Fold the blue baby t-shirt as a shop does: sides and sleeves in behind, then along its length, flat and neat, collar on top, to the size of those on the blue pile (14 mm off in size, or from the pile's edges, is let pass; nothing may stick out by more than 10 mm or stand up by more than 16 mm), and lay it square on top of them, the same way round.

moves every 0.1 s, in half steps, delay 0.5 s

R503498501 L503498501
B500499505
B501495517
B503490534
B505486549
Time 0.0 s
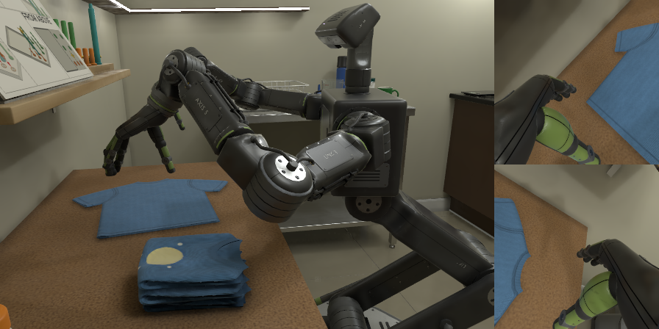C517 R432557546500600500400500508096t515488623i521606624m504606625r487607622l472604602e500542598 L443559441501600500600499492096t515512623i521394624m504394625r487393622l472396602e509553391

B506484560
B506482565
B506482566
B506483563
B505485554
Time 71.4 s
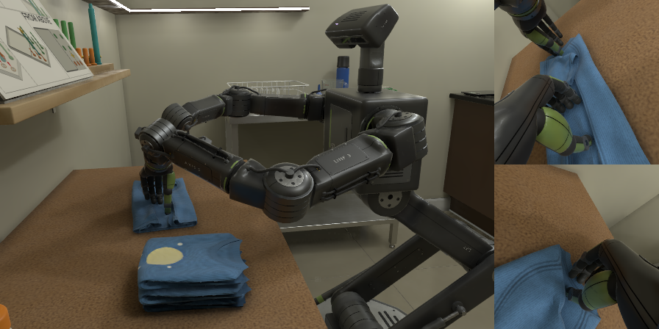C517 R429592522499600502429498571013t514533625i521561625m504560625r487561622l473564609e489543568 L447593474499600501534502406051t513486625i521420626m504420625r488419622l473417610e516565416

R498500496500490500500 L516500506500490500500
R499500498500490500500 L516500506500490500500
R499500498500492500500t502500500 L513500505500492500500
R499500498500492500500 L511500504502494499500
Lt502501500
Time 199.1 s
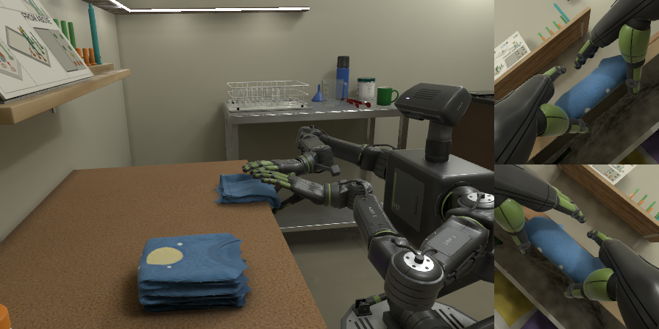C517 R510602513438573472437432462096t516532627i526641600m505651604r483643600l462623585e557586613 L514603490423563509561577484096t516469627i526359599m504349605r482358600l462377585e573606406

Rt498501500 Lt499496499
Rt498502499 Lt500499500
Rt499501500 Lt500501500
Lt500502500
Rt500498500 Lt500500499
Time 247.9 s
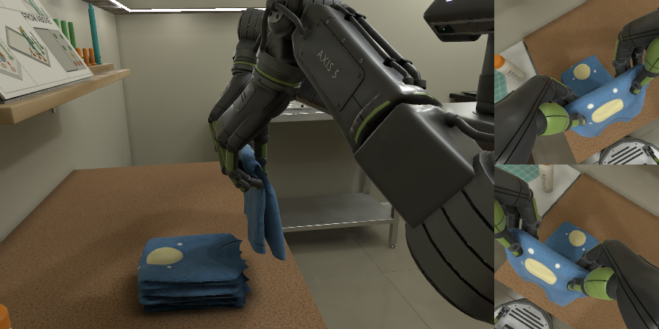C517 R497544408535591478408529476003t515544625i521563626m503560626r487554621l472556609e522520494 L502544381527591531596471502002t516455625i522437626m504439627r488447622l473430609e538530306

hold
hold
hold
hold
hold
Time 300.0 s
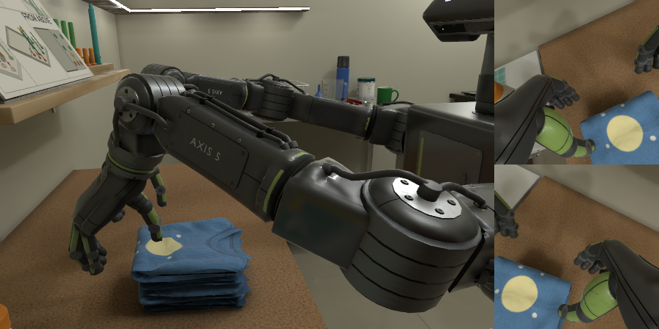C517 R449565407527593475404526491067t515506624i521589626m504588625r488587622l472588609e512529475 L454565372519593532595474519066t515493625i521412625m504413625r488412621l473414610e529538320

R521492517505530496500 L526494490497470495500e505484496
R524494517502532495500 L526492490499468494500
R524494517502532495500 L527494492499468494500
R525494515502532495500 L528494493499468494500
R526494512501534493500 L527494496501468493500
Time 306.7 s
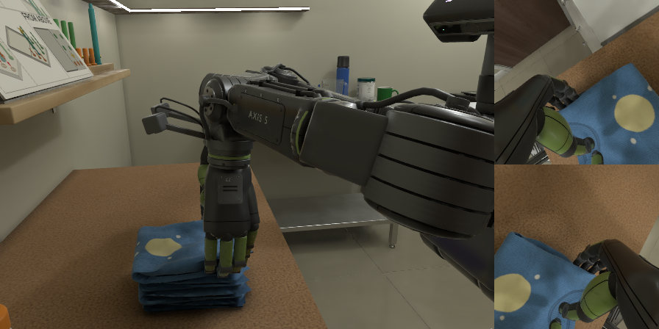C517 R479573406497585447488553584057t515511624i521583626m504583625r488583622l472584609e515523478 L483573381483585550488448584056t515489625i521418625m504418625r488417621l473417611e533523319

Lt500501500i500499500m500501500r500497500l500498500
Rt500498500 Li500499500r500498500
Rm501499500 Li500499500
hold
hold
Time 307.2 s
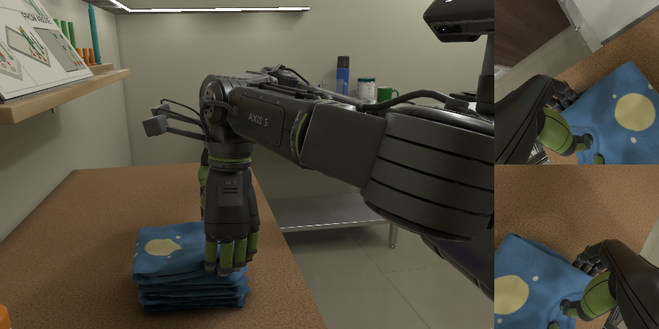C517 R479573406497585447488552584052t515514625i521580626m504582625r488578622l472580609e515523478 L483573382483585550488448584049t515485624i521421625m504420625r487422621l472418609e533523319

R501498502 L501498497
R500498504 L502498495
R501498506m500499500 L503500492498500501500
R501498506502500499500 L503500492
R501498506m499500500e502492499 L503498492
R501498506503500501500 L503498492498500501500
R502498508 L503498492
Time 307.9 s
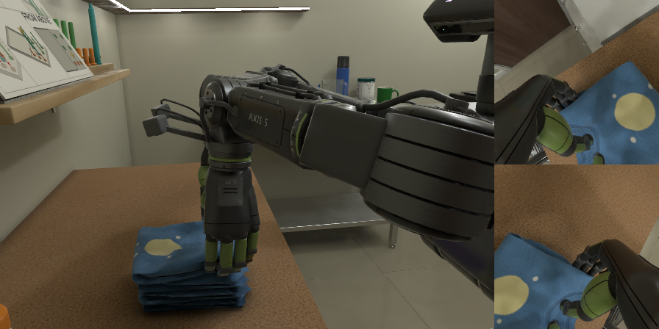C517 R479573406497585447488553584053t515513625i521580626m505581625r488581622l472583609e515523478 L483573381483585550488448584050t515486624i521421625m504421625r487420621l472418609e533524319

R500498509 L504498494497500499500
R500496509503500501500 L504498494
R502496508 L503498492
R502498508503500501500 L503498492498500501500
R501498506 L503498492
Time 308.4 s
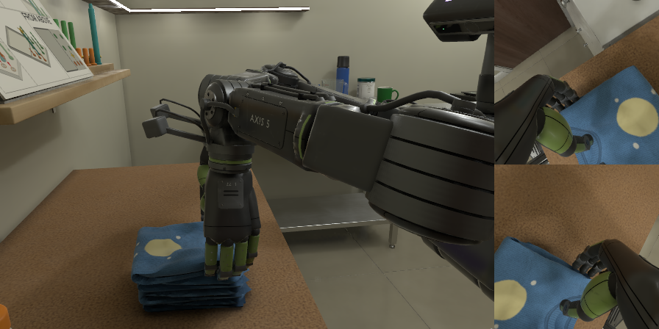C517 R479573408497585448488551585052t515513625i521580626m504580625r488581622l472583609e515522479 L483574379482585549488449585050t515486624i521421625m504421625r487420621l472418609e534523317

R501498506 L501498493497500499500
R501498506502500499500 L501498493
R501498506 L502498495498500501500
R503498505 L504498494498500501500
R504496503501500502500
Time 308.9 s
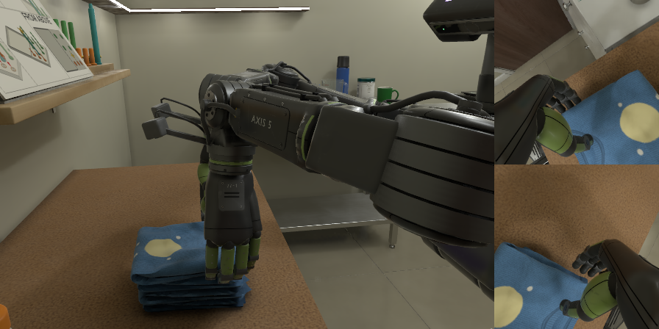C517 R478573410497586450488550586052t515513625i521580626m504580625r488581622l472583609e516522480 L484574377483586548488450586050t515486624i521421625m504421625r487420621l472418609e534523317

hold
hold
hold
L497500499
L495500498
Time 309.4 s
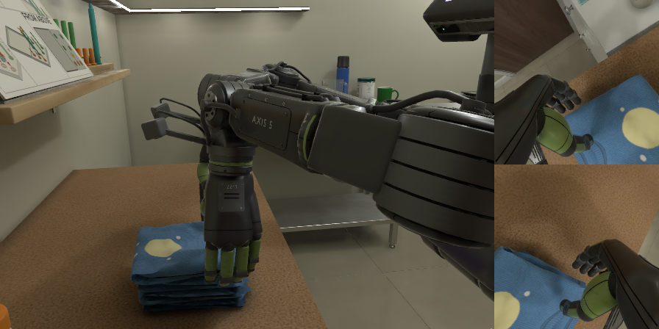C517 R478573412497587451488549586052t515513625i521580626m504580625r488581622l472583609e516522481 L484574375483587546488452587050t515486624i521421625m504421625r487420621l472418609e534523316

L495498498
L494498496
L492498497
L490500498
L489500496e497496508
L489500496
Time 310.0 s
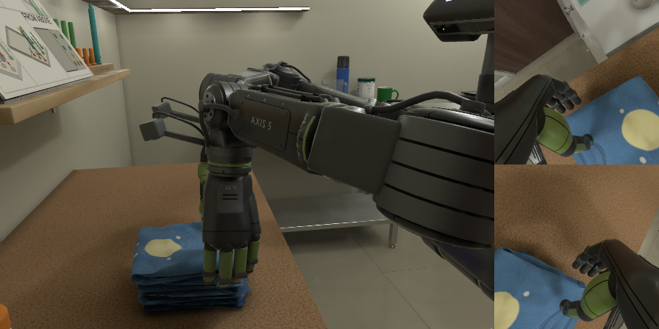C517 R478573412496587451488548587052t515513625i521580626m504580625r488581622l472583609e516522481 L483574375483587546488452587050t515486624i521421625m504421625r487420621l472418609e534523316

L488498499
L488498497
L488498497
L486498498
L486500498
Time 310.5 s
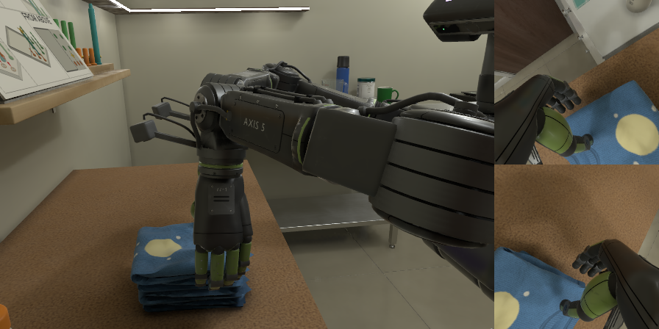C517 R478573412496587451488548587052t515513625i521580626m504580625r488581622l472583609e516522481 L480574374483587546488452587050t515486624i521421625m504421625r487420621l472418609e534523317

L484500499
L484500499
L484500499
L486498498
L489498501
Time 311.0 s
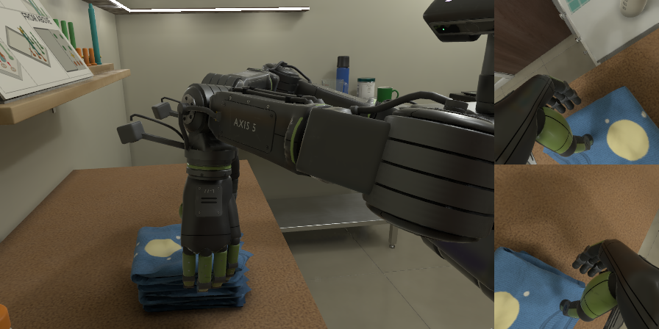C517 R478573412496587451488548587052t515513625i521580626m504580625r488581622l472583609e516522481 L476574373483587546488452587050t515486624i521421625m504421625r487420621l472418609e533524319

L493498503
L494498505
L495498509
L498498510503500501500
L499498512
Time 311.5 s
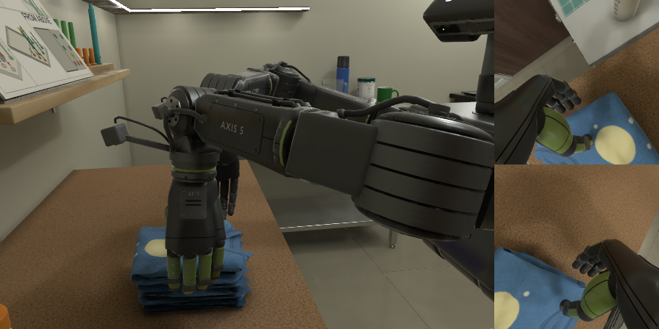C517 R478573412496587451488548587052t515513625i521580626m504580625r488581622l472583609e516522481 L471575373483587546488452587050t515486624i521421625m504421625r487420621l472418609e531525322

L500498509503500501500
L502498508
L502498508502500499500
L502498508502500499500
L501498506503500501500
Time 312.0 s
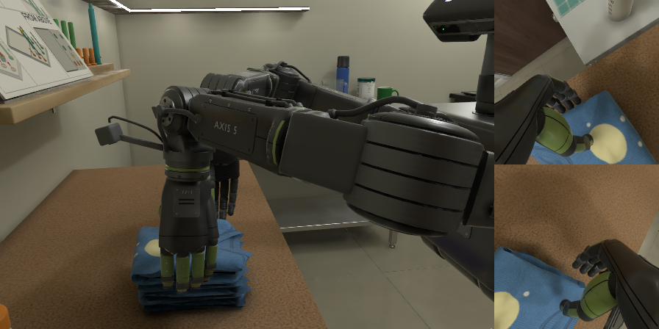C517 R478573412496587451488548587052t515513625i521580626m504580625r488581622l472583609e516522481 L469575375483586547488451586050t515486624i521421625m504421625r487420621l472418609e530525324

L502498504
hold
hold
R500498500
R498498501
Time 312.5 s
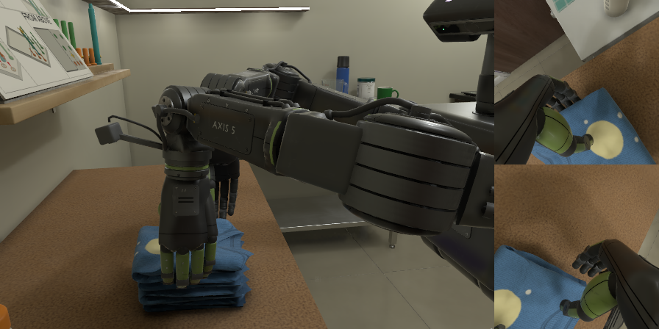C517 R478573412496587451488548587052t515513625i521580626m504580625r488581622l472583609e516522481 L469575377483586549488449585050t515486624i521421625m504421625r487420621l472418609e530526325

R496500500
R494500501 Lm500499500
R493498499
R491498500
R491498500
R490498498 Lm500501500
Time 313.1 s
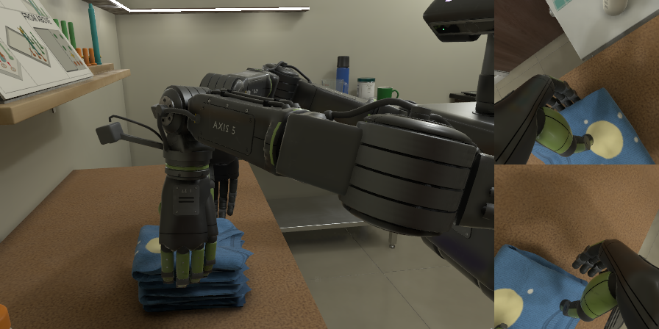C517 R478573412496587451488548587052t515513625i521580626m504580625r488581622l472583609e516522481 L469575378483585549488449585050t515486624i521421625m504421625r487420621l472418609e530526325

R488498499
R488498499
R488498499
R488498499
R488500497
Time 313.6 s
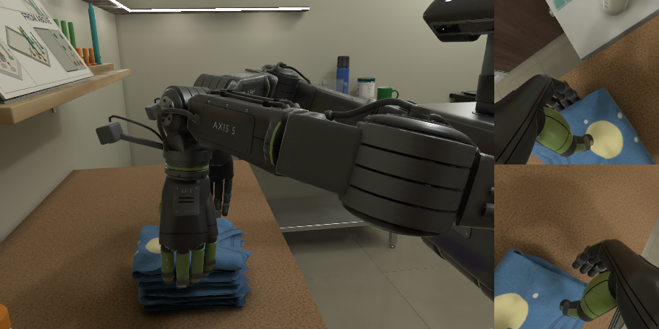C517 R475573412496587451488548587053t515513625i521580626m504580625r488581622l472583609e515522479 L469575378483585549488449585051t515486624i521421625m504420625r487420621l472418609e530526325

R485500496
R485498496
R485498496
R485498496
R485500496
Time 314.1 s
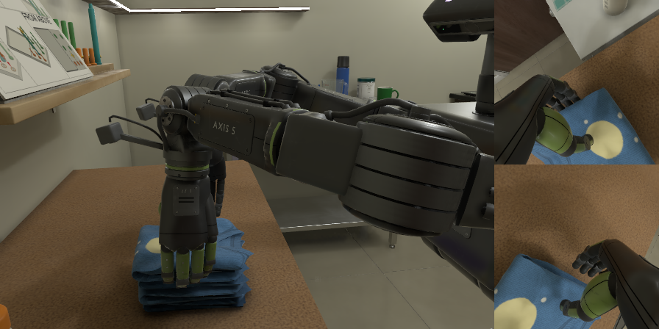C517 R471573412496587451488548587053t515513625i521580626m504580625r488581622l472583609e514523477 L469575378483585549488449585050t515486624i521421625m504421625r487420621l472418609e530526325

R487498495
R491498495
R497498493
R498498490498500501500
R500498487497500499500
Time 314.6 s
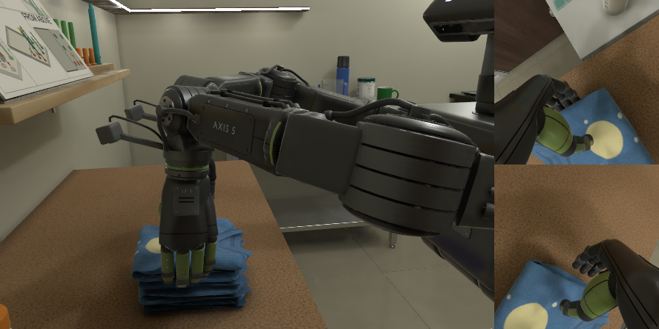C517 R466574411497587451488548587053t515513625i521580626m504580625r488581622l472583609e513524474 L469575378483585549488449585050t515486624i521421625m504421625r487420621l472418609e530526325

R503498488497500499500
R504496489
R504496489496500500500 L501498502
R502498490 L502498504
R503498492 L503498505502500499500
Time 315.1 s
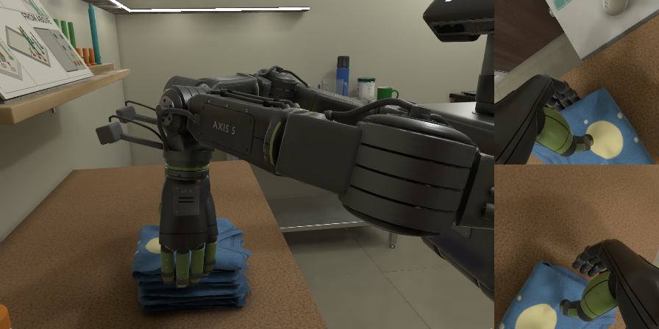C517 R464574409497587450488549586053t515513625i521580626m504580625r488581622l472583609e513524471 L469575378483585549488449585050t515486624i521421625m504421625r487420621l472418609e530526325

R503498492498500501500 L501498506503500501500
R505498491496500500500 L501498506503500501500
R504498489 L501498506503500501500
R504500489497500499500 L502500508
R504500489m501496500 L501500506503500501500
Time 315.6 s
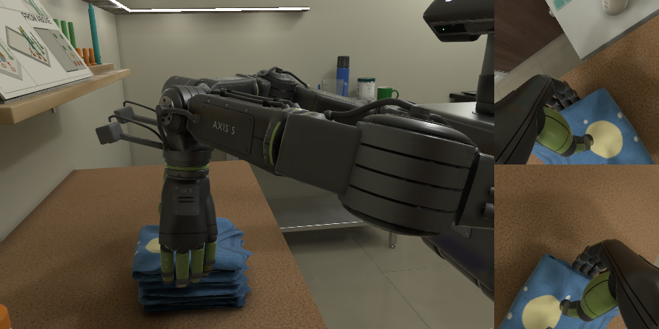C517 R464574405497585448488551585053t515513625i521580626m504580625r488581622l472583609e513525470 L469575378483585549488449585050t515486624i521421625m504421625r487420621l472418609e529526325

Rm501494500 Lm500505499
R503502492
Rm500492500 Lm500507499
L502498504
Rm500491499 Lm499508499
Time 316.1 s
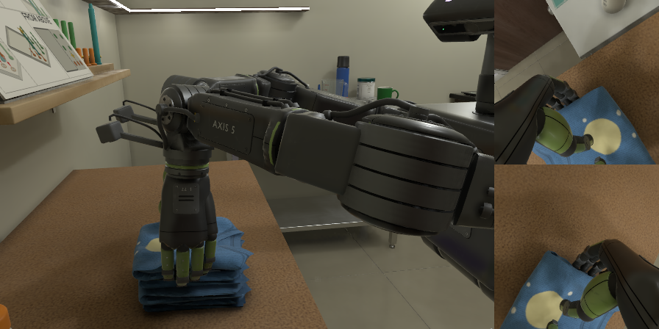C517 R464573404497585447488553584055t515513625i521580626m504585625r488582622l472583609e512525469 L469575379482585550488448584052t515486624i521421625m504417626r487420621l472418609e529526326

Rm500491499
R503500496m500490499 L503498501m500508499
R503500501498500501500 L503498496500500500500m500508499
R501500506501500502500m500496500 L504498494
R502500513m500504500 L502498490497500499500m500498501
R502498513503500501500m500505501 L504498489m500495501
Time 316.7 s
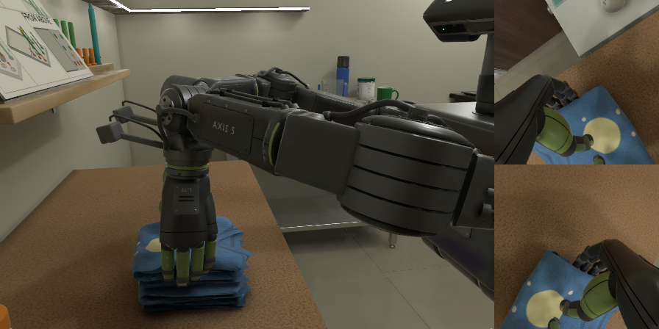C517 R464573404497585447489552584054t515513625i521580626m504584625r488581622l472583609e512525469 L469575379482585550488447584051t515486624i521421625m503419625r487420621l472418609e529526326

R501498511m500504500 L504498489496500500500
R501498511503500501500 L504498489
R502498513504500500500 L506498490
R504496514 L508496489497500499500
R508498512503500501500 L511496490496500500500
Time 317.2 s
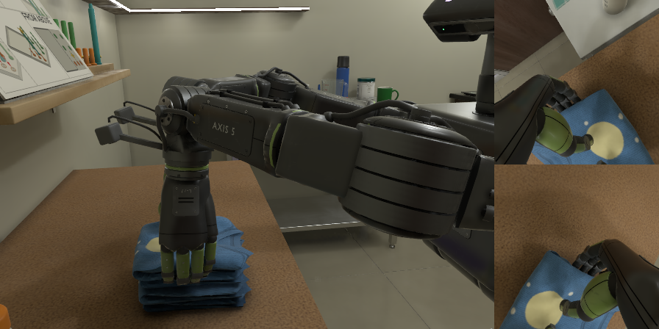C517 R464574405497585448488552585052t515513625i521580626m504579625r488581622l472583609e513525470 L469575377483585550488448585049t515486624i521421625m504423625r487420621l472418609e530526325

R511498510 L514498493
R515498508 L518498496498500501500e506490490
R519496507502500499500 L519496498
R519496507 L518496500
R520498504 L518498500
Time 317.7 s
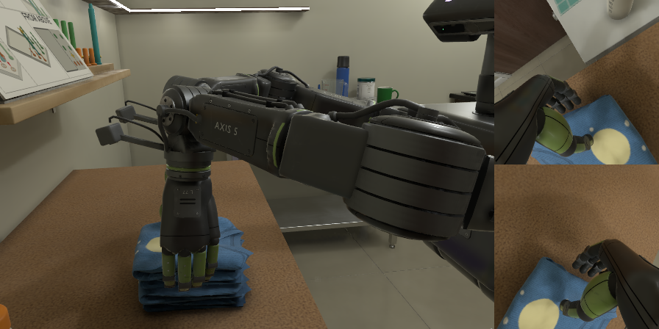C517 R464574409496587450488549586053t515513625i521580626m504580625r488581622l472583609e513524472 L470575374483587547488451586050t515486624i521421625m504421625r487420621l472418609e530525323

R520498504 L519498502
R520498504 L521498503
R520498504 L521498503
R521498503 L519498502
R519498502 L519498502
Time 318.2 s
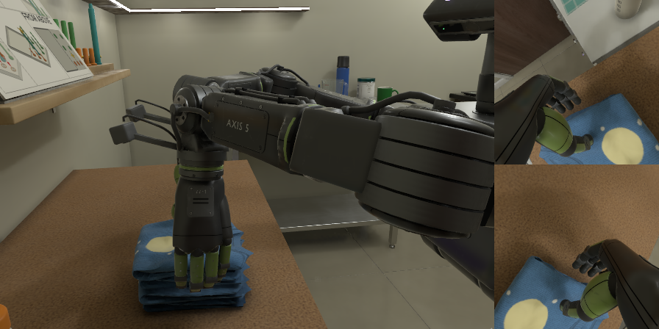C517 R469574411497587451488548587053t515513625i521580626m504581625r488581622l472583609e514523476 L475575374483587546488452587050t515486624i521421625m504421625r487420621l472418609e532524320

R517498503 L519498502
R516498501 L516496501
R516498501 L514496502
R514498502 L512498503
R512498501 L512498503
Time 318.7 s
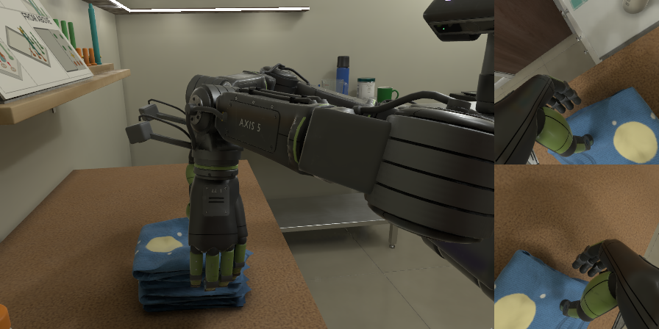C517 R473574411497587451488548587053t515513625i521580626m504581625r488581622l472583609e515523478 L479575375483587546488452587050t515486624i521421625m504421625r487420621l472418609e533523318

R511498499 L510498502
L507498501
hold
hold
hold
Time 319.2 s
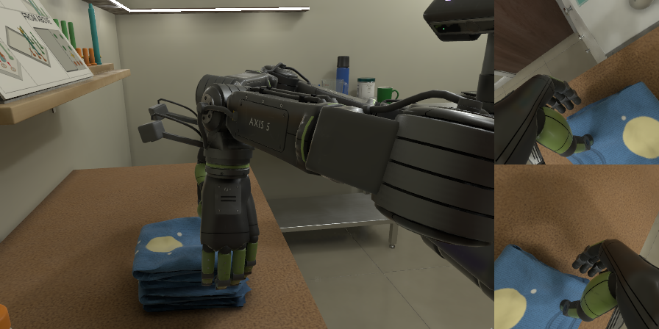C517 R477574412497587451488548587053t515513625i521580626m504581625r488581622l472583609e515523480 L483575375483587546488452587050t515486624i521421625m504421625r487420621l472418609e534523316

R503500501 L500500500
R504502500 L498502501
R504504498 L498504501
L498504501
R503502496 L499502503
R505500496 L500500504
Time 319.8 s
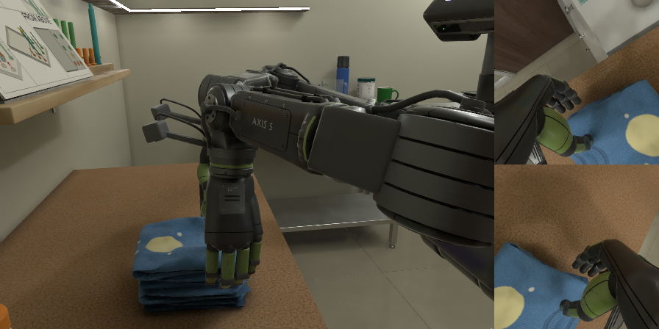C517 R478574412497587451488548587053t515513625i521580626m504581625r488581622l472583609e515523480 L484575375483587546488452587050t515486624i521421625m504421625r487420621l472418609e534523316

R504498494498500501500 L500500504
R504496494 L498500505
R504498494 L499498507
R504498494 L502498508503500501500
R503498492497500499500 L501498506
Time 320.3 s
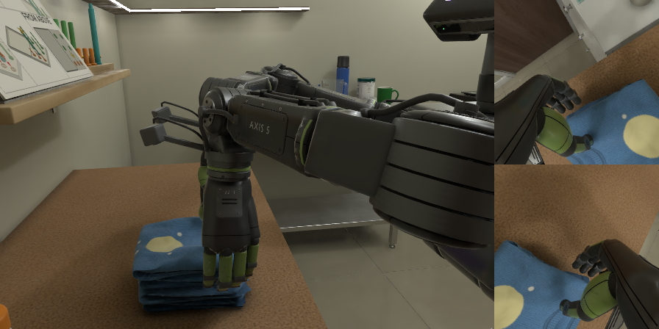C517 R478575411497587451488548587053t515513625i521580626m504581625r488581622l472583609e515523480 L483576376483587546488452587050t515486624i521421625m504421625r487420621l472418609e534524317

R503498492 L501498506
R502498495 L501498506
R502496495498500501500 L503498505502500499500
R504496494 L503498505
R504498494 L501498506503500501500
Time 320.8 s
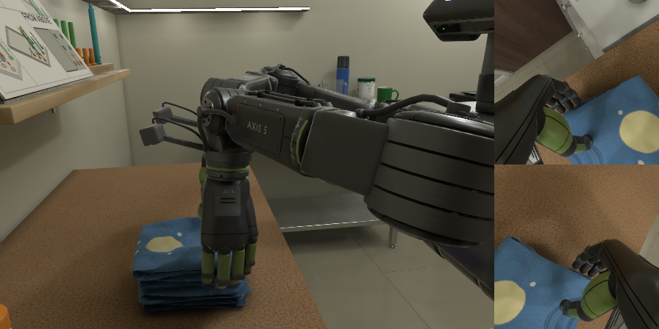C517 R479575409497586450488549586053t515513625i521580626m504581625r488581622l472583609e515523479 L482576378483587547488451586050t515486624i521421625m504421625r487420621l472418609e533524318

R504498494497500499500 L502498508m501501500
R503498492 L502498508503500501500
Rm499497500r500498500 L500500509m501503500
R503498492m499496500 L500500509504500500500m500505500
R502498490m499495500r500497500 L500500509m500506500
